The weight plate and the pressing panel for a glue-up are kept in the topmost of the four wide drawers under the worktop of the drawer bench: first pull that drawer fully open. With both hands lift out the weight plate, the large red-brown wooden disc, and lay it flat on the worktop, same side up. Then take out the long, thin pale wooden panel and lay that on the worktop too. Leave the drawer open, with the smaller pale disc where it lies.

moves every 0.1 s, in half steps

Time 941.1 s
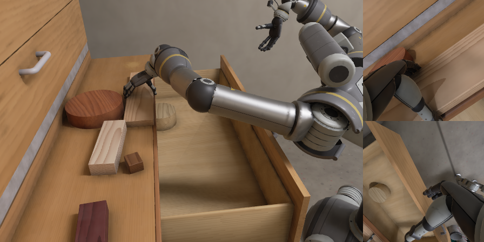C532 R580604581415529457526596512080t513489603i518585605m503590605r490590602l476588586e677608579 L453634520493599515600506506081t512517600i518403599m503404602r490404599l477412585e510599441

Lt501508496i500493495m500493495r500492494l500494496
Lt500507496r500493495l499490492
Lt499504497i500497498r500496497l499486488
L499496498t500501499l499491491
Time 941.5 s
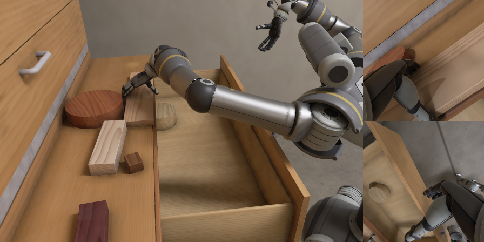C532 R580604581415529457526596512080t513489603i518585605m503590605r490590602l476588586e677608579 L453635520494599515600505506081t512523596i518396595m503397598r489397594l477404579e510599441

L501478493t501500500i500502502l499496496
L504460489l500501500
L514444484i500501501
L530434480l500501501
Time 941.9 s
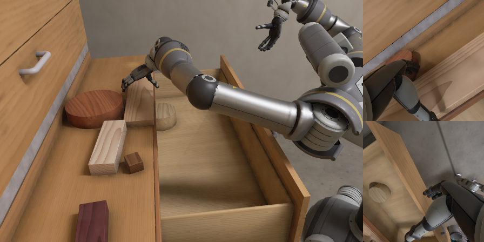C532 R580604581415529457526596512080t513489603i518585605m503590605r490590602l476588586e677608579 L454627518494599516600505506081t512524596i518398596m503397597r489397594l476401576e510595439

L559440480496500500500l500501502
L587454481493500499500e506470472
L599464484493500499500l500500501e506476472
L599466484492500497500e509474478
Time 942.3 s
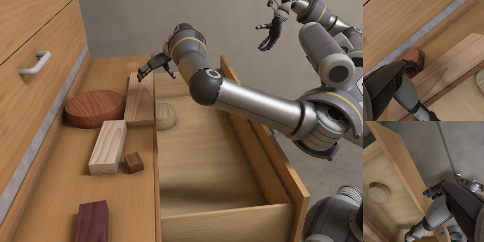C532 R580604581415529457526596512080t513489603i518585605m503590605r490590602l476588586e677608579 L474615513494599511600505506081t513523596i518398596m503397597r489397594l476401577e512588432

L595468484492500497500e510474488
L587470486495500498500
L571476489495500498500
L552482492
